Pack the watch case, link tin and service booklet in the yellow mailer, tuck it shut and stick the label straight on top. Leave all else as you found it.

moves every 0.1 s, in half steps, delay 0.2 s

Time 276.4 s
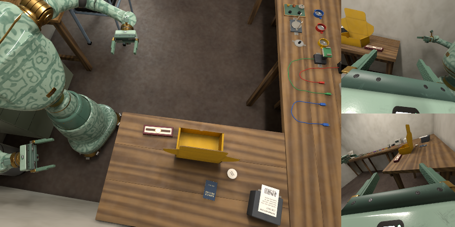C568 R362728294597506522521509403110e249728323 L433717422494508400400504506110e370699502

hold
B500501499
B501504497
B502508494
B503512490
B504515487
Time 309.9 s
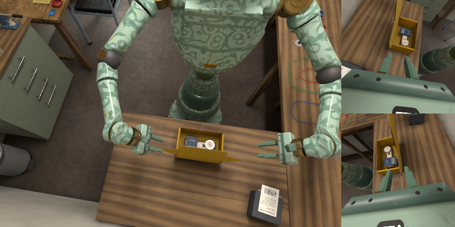C568 R483715295571570491487500401034e437664371 L580711286429570508512500599034e642670350

L469526479498502498500
L485514492
hold
hold
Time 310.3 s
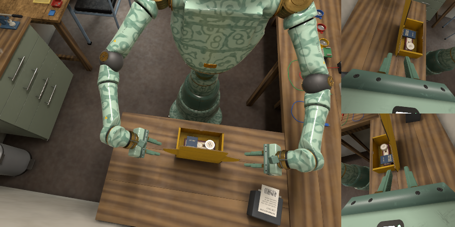C568 R482717294570570490486500401034e438664370 L572717281430571510514500599034e631670344

L502498500
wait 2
R500498502
L502498500
R500498500
R500498500
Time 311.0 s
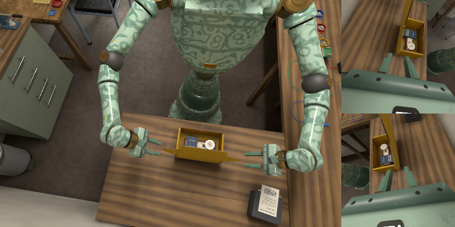C568 R482717294570571490486500401034e438664370 L572717281430571510514500599034e631670345

hold
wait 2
Le509482493
L500500502e518466490
Le516462488
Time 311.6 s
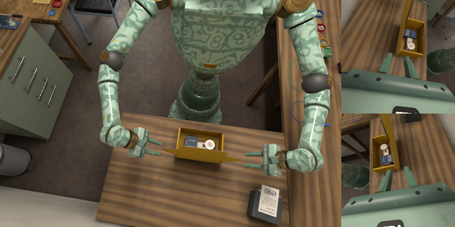C568 R482717294570571490486500401034e438664370 L572717281430571510514500599034e631670344

Le512464490
L502500502e510464487
L502500502e506464487
L502500502502500500500e502464488
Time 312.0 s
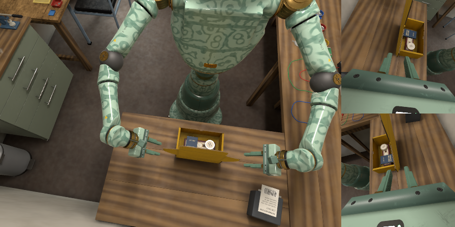C568 R482717294570571490486500401034e438664370 L572717281430571510514500599034e635661342

Le499464490
Le497464490
L502498500e494462487
Le491464489
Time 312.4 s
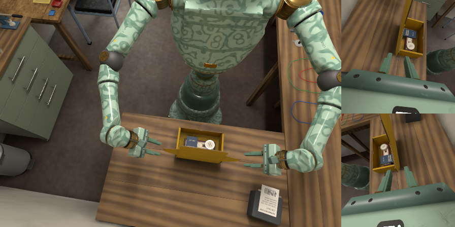C568 R482717294570571490486500401034e438664370 L572717281430571510514500599034e635653339

Le488466488
L502500502e485464490
Le483466490
Le483470492
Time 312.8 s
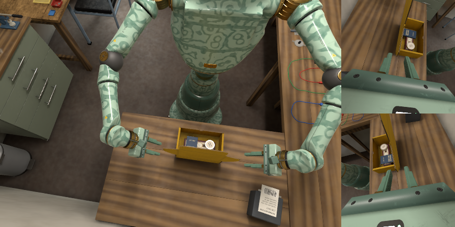C568 R482717294570571490486500401034e438664370 L572717281430570510514500599034e632645336

hold
hold
hold
hold
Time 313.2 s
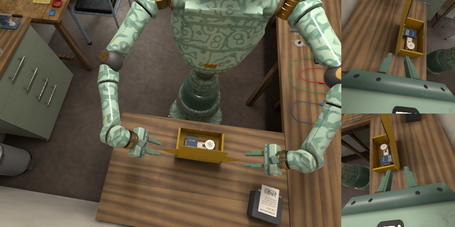C568 R482717294570571490486500401034e438664370 L572717281430570510514500599034e630642335

R502498502e492482497
Re489466492
R500498500e491462491
R502498500e495464489 L502498500
Re495464489
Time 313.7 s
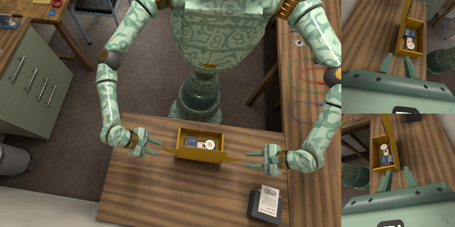C568 R482717294570571490486500401034e436659369 L572717281430570510514500599034e630642335

Re500464488
Re502464486 L500500502
R502498502e504464486
R504500503e506466487
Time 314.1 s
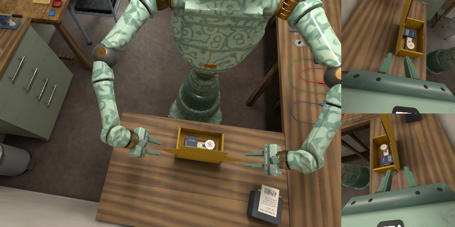C568 R482717294570571490486500401034e436651366 L572717281430570510514500599034e630642335

Re510466483
Re512470484
Re514470484
Re514476486
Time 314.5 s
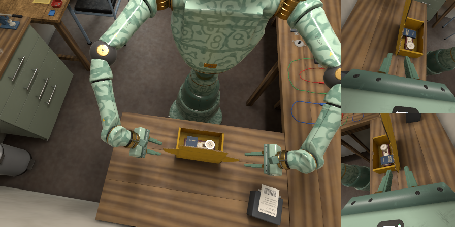C568 R482717294570571490486500401034e437645364 L572717281430570510514500599034e630642335

hold
hold
hold
R503508506 L490506501
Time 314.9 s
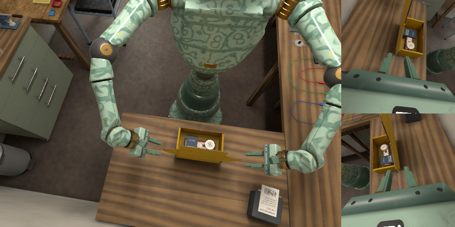C568 R482717294570571490486500401034e440641362 L572717281430570510514500599034e630642335

R509518509500502500500 L480514501
R515526508e495524507 L473520502
R520528503500502500500e501526504 L471524504
R522528501e511520495 L471526506
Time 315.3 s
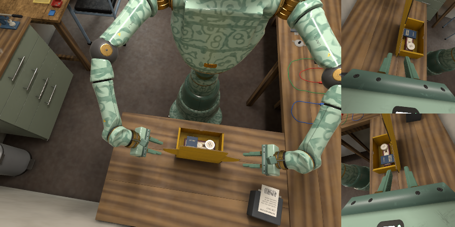C568 R483719295570571489485500401034e439643362 L569719281430570510515500599034e627644334

R525524497 L473528504
R520520499 L477522503
R514514498 L483516504
R508508501
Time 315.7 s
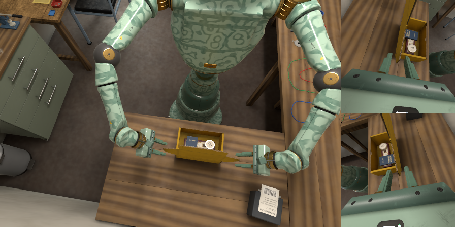C568 R488725295570571489484500401034e442647361 L563725282430570510515500599034e623648334

L498500502
hold
R500498500500500500466 L500500500500500500466
hold
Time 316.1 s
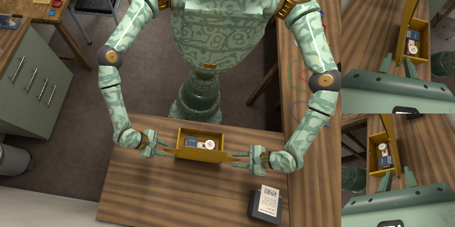C568 R489727295570571489484500401034e443648361 L562726282430570510514500599034e622649334

hold
hold
R500498502500504500500 L502498502498496500500
R501498508498516500500 L501500508498484500500
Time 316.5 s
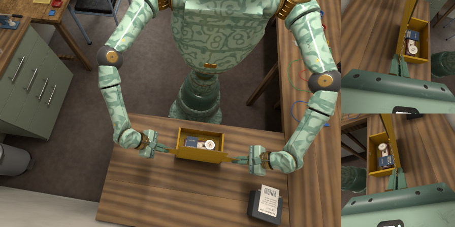C568 R489727295570571489484500401002e443648361 L562727282430570510514500599002e622649334

R504498515496528499500 L502500514496470499500
R505498519496536499500 L501500520496464501500
R506498517496538499500 L501500520496464501500
R508498515496536497500 L499500518496464501500
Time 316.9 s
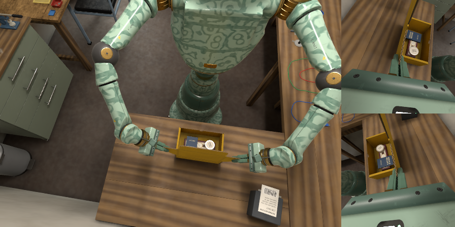C568 R490727296567571477470498405002e435645366 L562727284429570498499502600002e632645336

R508500513496536497500 L497500518496464501500
R510500514496536497500 L496502518496464501500
R510500514496536497500 L496502518496464501500
R512500514496536497500 L494502515496464501500
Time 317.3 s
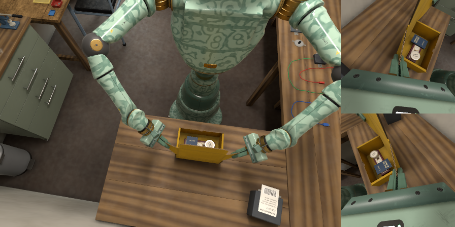C568 R491727300558569457444495417002e430641370 L562727288432569476471505596002e639641339

R512500512496536497500 L494502515495464503500
R513502510496534497500e500512502 L492502515495466503500
R513502510495534495500 L490502513495466503500
R513502510495536495500 L488504512495466503500e496528501
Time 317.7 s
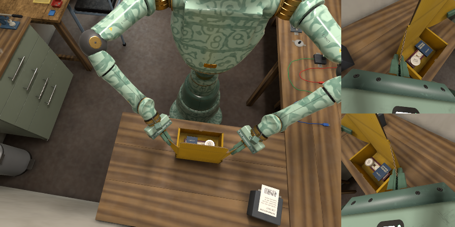C568 R493727303544567440423493436002e430640369 L561727291440566456445506584002e640640339

R513502508495536495500 L488504512495466503500e501546506
R515502506495534495500 L488504512497466504500e499554508
R515502506497534495500 L488504512497466506500
R515502506495534495500 L486502510495466505500
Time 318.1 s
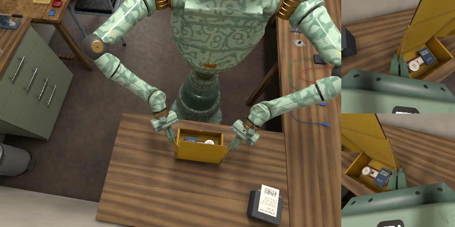C568 R496728305527564428408493460002e432647369 L559727294452564439425506565002e639648340

R516504504495534493500 L484504510495466505500
R516502502495534493500 L485504508495466505500
R516502502495536493500 L483502506495466505500
R516504502495536493500 L483502506495466505500
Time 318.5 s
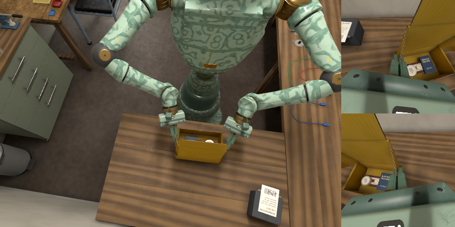C568 R499728306510561421402495483002e436654368 L557728296466561428411505545002e636656340

R514504500495534493500 L483502504495466505500
R514504500495534493500 L483502504495466507500
R512504502493532495500 L483504504493468507500
R509512507482520499500 L491510509481480507500e466542515
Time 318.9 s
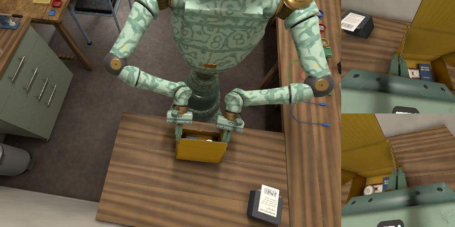C568 R502729307490557419401499511002e444665366 L554728297485558420402501519002e627667341

R504518515469506504500 L498516514469494506500
R501524520463496507500 L502520516461504505500
R499526520462494511500 L503522519461506503500
R498524516466492511500 L506522515464508501500
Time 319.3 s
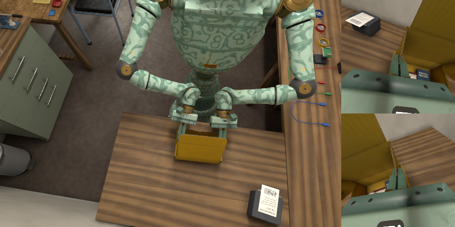C568 R504731309478542412403504525002e452678370 L552731300494543410400497505002e620678346

R496524514470490514500 L506520513466510499500
R496520512474492513500 L505518511470510498500
R497516510478494511500 L503514510476508499500
R499510504 L501508506486504500500
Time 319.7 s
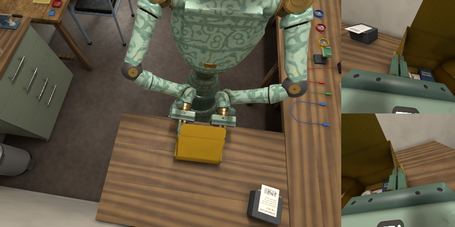C568 R504736312484517403401502517002e455685374 L554736302488517402401499512002e618685351

R500504502497500504500 L499504504
hold
hold
R500500498502500502518 L500500502500502500500
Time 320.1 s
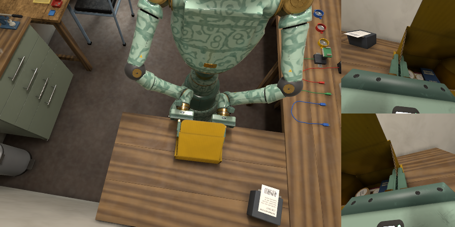C568 R503738313486508401401500514002e456687375 L554738303486509401401501514002e617687352

hold
hold
hold
R501498504
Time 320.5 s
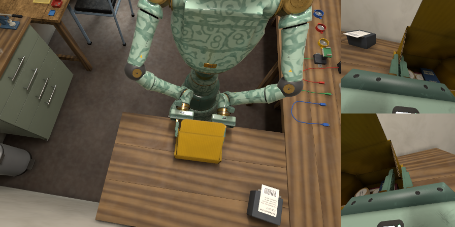C568 R503738313486509401401499514020e456687375 L554738303485509402401501515002e617687352

R501498518
R503498535500502500500
R504496543501502496500e492510515
R504494543503504492500
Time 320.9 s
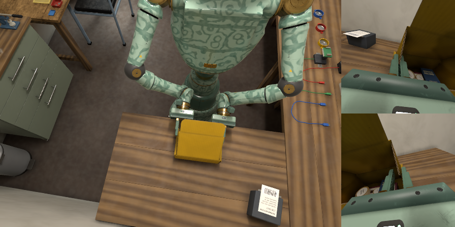C568 R504738316485509402401499515020e455688377 L554738303485509402401501515002e617687352

R500494528508508485500
R494496515514510476500
R489494507516512472500
R487488504516514470500
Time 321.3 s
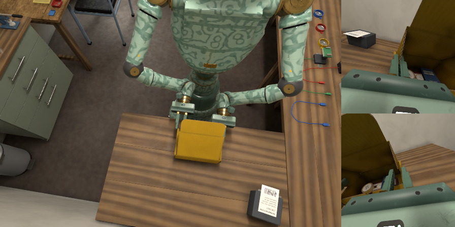C568 R504737323482517403402509520020e452689380 L554738303485509402401501515002e617687352

R485482504516514470500
R481478503518514472500
R478470499518512472500
R478462497518512472500e464470501
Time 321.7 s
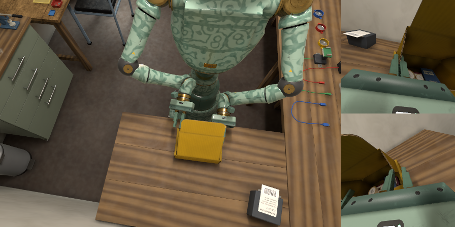C568 R501734324478532408408525531020e448688381 L554738303485509402401501515002e617687352

R477454495518512472500e464466499
R477448493518512472500e461466503
R475440488518512472500e464462501
R476430486520514475500e466458497
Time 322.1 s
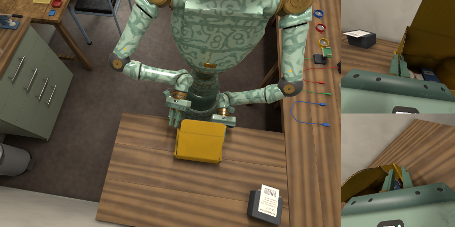C568 R496726323478549416418538544020e440682382 L554738303485509402401501515002e617687352

R482424481520514475500
R491422477520514475500
R504426474520514475500
R520434473520516475540
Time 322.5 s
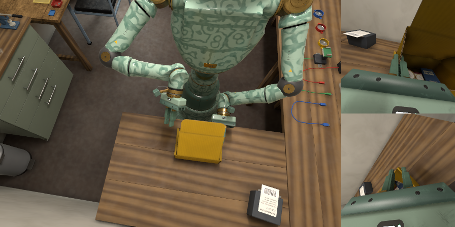C568 R491709319482567428434546559020e432671381 L554738303485509402401501515002e617687352

R536448473520518475540
R550460475519520476530
R560472476517522476500
R566484477516524476500
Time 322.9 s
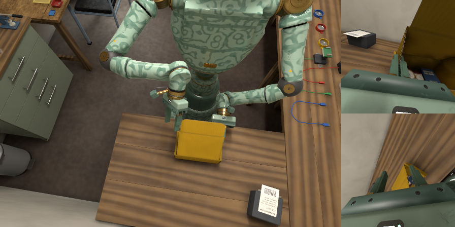C568 R498697312487579441452547574060e439666371 L554738303485509402401501515002e617687352

R568494477515526478500
R570500479513526480500
R569506481511526479500
R565512485509526477500
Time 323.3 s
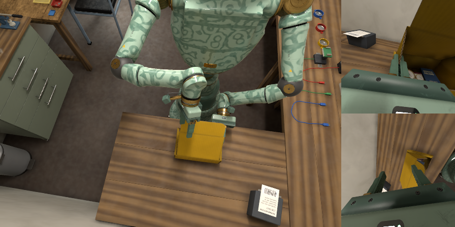C568 R511695308490587451472545585070e449664362 L554738303485509402401501515002e617687352

R558518488507528479500
R552522491505528480500
R536526499500526486500
R520526505497520490500
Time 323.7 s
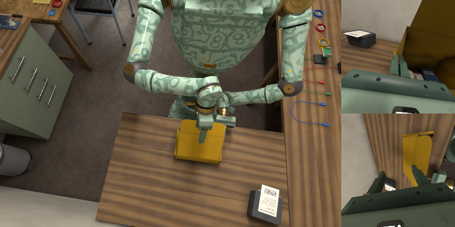C568 R526699304494591459501541591070e465665356 L554738303485509402401501515002e617687352

R509516505497512494500
hold
hold
hold
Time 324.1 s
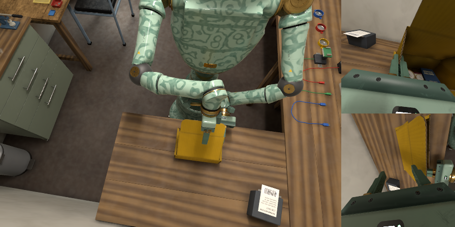C568 R528702305495591458513542590070e467668357 L554738303485509402401501515002e617687352

R502508516
R504518531
R504520531
R503520525
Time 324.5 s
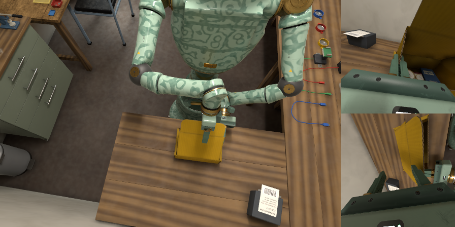C568 R529704308495591458512542590070e466669358 L554738303485509402401501515002e617687352

R503524521
R503528519
R504534517
R502538512
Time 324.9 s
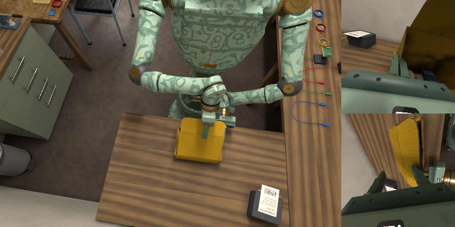C568 R529709312495590458512543590070e465672360 L554738303485508401401501515002e617687353

R501540506
R500540502
R498540498
R499538494
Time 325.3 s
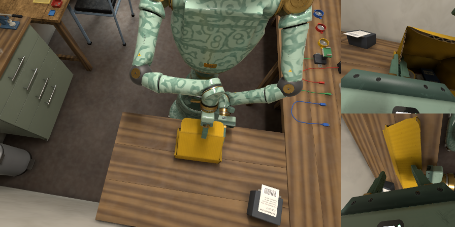C568 R530717314495591458512542590070e465676362 L554738303485508401401501515002e617687352

R498536488
R498534484
R496534471
R495530465
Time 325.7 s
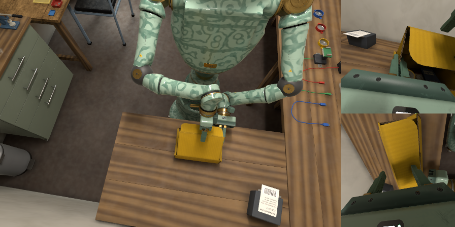C568 R529724311495591458512542590070e466678363 L554738303485509401401501515002e617687352

R495518475
hold
hold
R498500498498500502475
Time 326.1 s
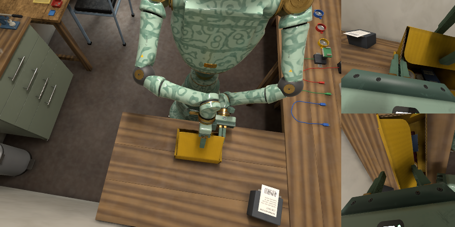C568 R529728306495591459512542590071e468679363 L554738303485509402401501515002e617687352

hold
hold
hold
R498498498500502500478
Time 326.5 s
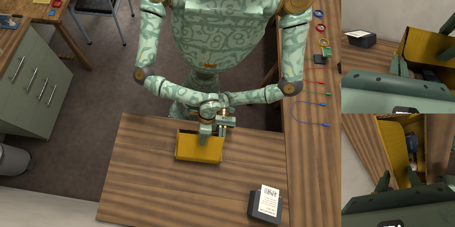C568 R529728306494591458512542590046e468679363 L554738303486509401401501514002e617687352

hold
R500498500498500500500
hold
L499500504500502500512
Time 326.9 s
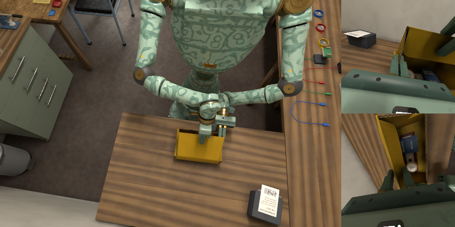C568 R529728306494591459512542590025e468679363 L554738303486509401401501515002e617687352

hold
hold
hold
L502500502
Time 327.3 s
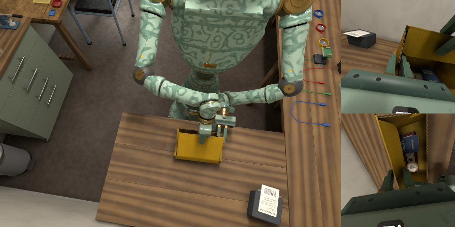C568 R528728306494591458512543590025e468679363 L554738304485509402401501515014e617687352

L506498517
L511496534
L522492547
L533488551e536506515
L554482544e551494511
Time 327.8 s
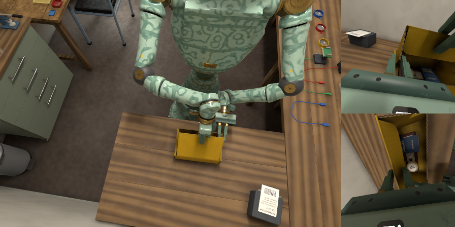C568 R528728306494591458512543590025e468679363 L555737307485509402401501516014e619688354

L574480533500498502500e567484511
R499508504492500501500 L571486514505496511500e561480511
R500516512481500503500 L555494494509496521540
R502524516473502504500 L544498474510494528500
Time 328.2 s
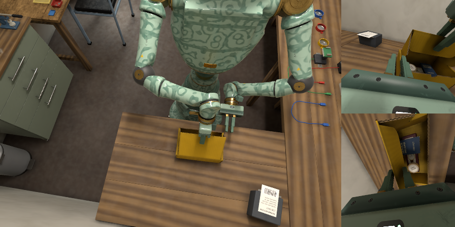C568 R529728306494590457512543589025e467679364 L568734317485510402401500515014e634685357

R502528516471502504500 L540500459514492530500
R502530516471500504500 L539502451516492531500
R500532514473500504500 L538502447516494532500
R500530512481500503500 L536502446516494532500
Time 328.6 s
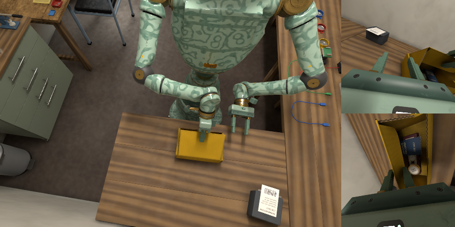C568 R529732309492581442511558580026e466684367 L576733312487515402402481511054e640681357

R501526508490500501503 L536502446516492532500e521466491
R501518510508500497500 L536502448514492532500e519468491
R500510514525500495510 L536502448514492530500
R501506518533500495500 L533502450516494531500
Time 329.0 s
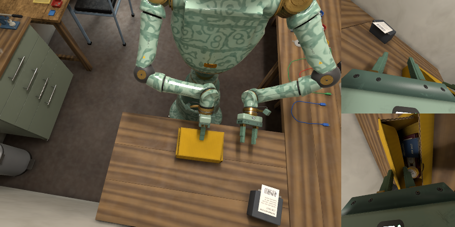C568 R530738312491572431510570571030e466688371 L586734299487523404411454501054e647672355

R503502519537500495511 L533502452516494532500
R505502521539500495500 L533502454516492532500
R505502523537500495511 L532500456516492532500
R505510523529500494500e503490492 L532500456514494532500
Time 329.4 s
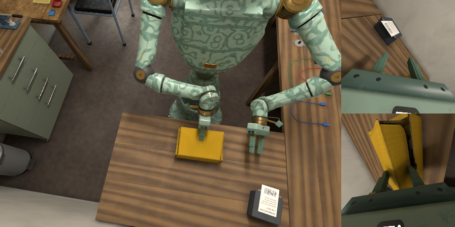C568 R530739316493587451512549586053e467686369 L593735288485530406426434491054e651667354

R503518523521500497510 L532500458514494532500
R503528523512500498500 L532500460516492531500
R503530519504500499509 L532500462516492531500e508486499
R502530514 L528500461514494532500e505488497
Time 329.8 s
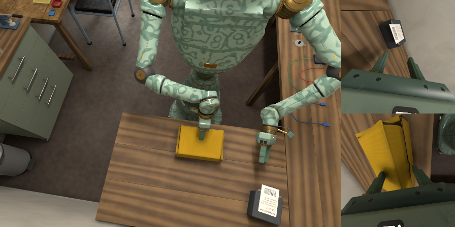C568 R531741320495595469513532594075e468686369 L600735278481536409445419479054e654663355

R500528512 L526500461514494532500
R499524508 L524502461514494532500
R499518504 L519502462514494532500
R500512502 L513504467512494528500
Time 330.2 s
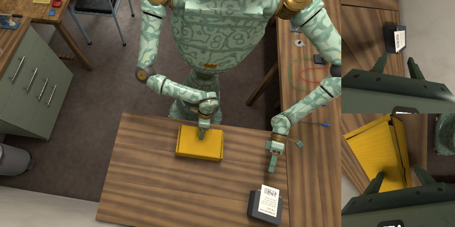C568 R531746323496595469513531594084e468688370 L606735271477540411464412469054e654661354

L506504473509494521500
L502504486504498513500
L501502496501500504500
L500498500
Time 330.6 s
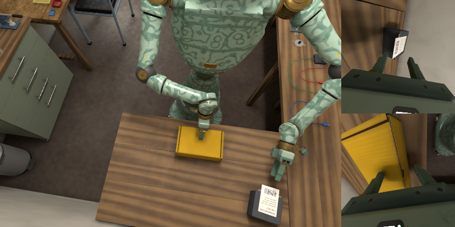C568 R531749323496595469513531594084e468688371 L609736263472542414486409460054e653664354

hold
hold
R500484502 L497502492
R496466499502500498500 L495506479500498500500
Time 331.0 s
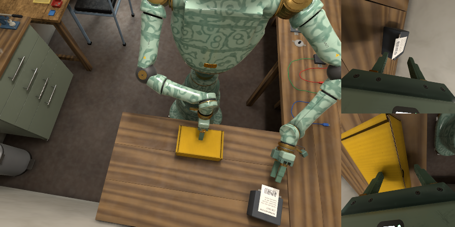C568 R531749323496595469513531594084e468688371 L609736263471542414487409460054e653664354

R486448488503500492500 L492510473
R473442480506498485460 L488512470
R459456472511496477460 L490512470
R452474467514496472460 L490512472e466512483
